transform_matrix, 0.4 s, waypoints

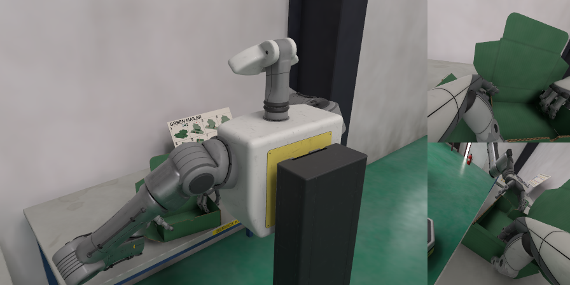R 550 -86 841, 0 3 -100, 13 99 3, 20, tips 16 36 132, 25 71 134, 6 72 134, -11 72 132. L 551 134 877, 9 -76 -64, -99 -2 -11, 104, tips 8 15 130, 24 -112 135, 9 -115 135, -12 -110 131. Base. Camera -629 612 1726, 79 -48 -39, -53 -84 -3
right matrix: -0.992 0.129 0.001 0.550 0.129 0.991 0.033 -0.086 0.003 0.033 -0.999 0.841; gripper: 0.020; thumb: 0.016 0.036 0.132; index: 0.025 0.071 0.134; middle: 0.006 0.072 0.134; ring: -0.011 0.072 0.132
left matrix: -0.068 -0.994 0.088 0.551 -0.650 -0.023 -0.760 0.134 0.757 -0.109 -0.644 0.877; gripper: 0.104; thumb: 0.008 0.015 0.130; index: 0.024 -0.112 0.135; middle: 0.009 -0.115 0.135; ring: -0.012 -0.110 0.131
base: 0.000 0.000 0.000

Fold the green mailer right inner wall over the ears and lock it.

right matrix: -0.992 0.127 0.002 0.550 0.127 0.991 0.036 -0.084 0.002 0.036 -0.999 0.841; gripper: 0.015; thumb: 0.011 0.038 0.132; index: 0.024 0.069 0.134; ring: -0.011 0.069 0.132
left matrix: -0.063 -0.994 0.084 0.551 -0.648 -0.023 -0.761 0.133 0.759 -0.102 -0.643 0.876; thumb: 0.009 0.014 0.131; middle: 0.007 -0.112 0.135; ring: -0.011 -0.108 0.131
